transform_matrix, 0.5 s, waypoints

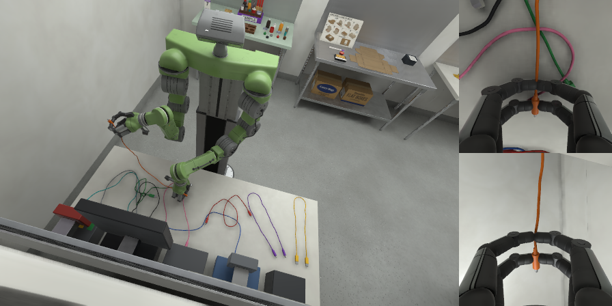R 356 -402 339, 26 -90 -36, 96 27 0, 0, tips 19 -8 131, 18 5 130, -18 11 129, -18 -11 129. L 449 -49 15, 0 -2 -100, -98 17 -1, 0, tips 18 5 129, 18 -3 129, -18 -10 129, -18 11 129. Base. Camera 894 175 1124, -59 -2 -81, -23 96 14
right matrix: -0.097 0.962 0.256 0.356 0.345 0.273 -0.898 -0.402 -0.934 0.001 -0.358 0.339; gripper: 0.000; thumb: 0.019 -0.008 0.131; index: 0.018 0.005 0.130; middle: -0.018 0.011 0.129; ring: -0.018 -0.011 0.129
left matrix: -0.174 -0.985 0.004 0.449 -0.985 0.174 -0.016 -0.049 0.015 -0.006 -1.000 0.015; gripper: 0.000; thumb: 0.018 0.005 0.129; index: 0.018 -0.003 0.129; middle: -0.018 -0.010 0.129; ring: -0.018 0.011 0.129
base: 0.000 0.000 0.000

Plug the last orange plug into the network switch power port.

right matrix: -0.253 0.817 0.518 0.403 0.366 0.577 -0.730 -0.316 -0.895 0.005 -0.446 0.335; thumb: 0.018 0.016 0.110; index: 0.018 -0.028 0.097; middle: -0.018 -0.021 0.101; ring: -0.018 0.021 0.101
left matrix: -0.753 -0.652 0.088 0.448 -0.649 0.758 0.064 0.035 -0.109 -0.009 -0.994 0.069; thumb: 0.018 -0.015 0.111; index: 0.018 0.028 0.099; middle: -0.018 0.021 0.102; ring: -0.018 -0.021 0.101
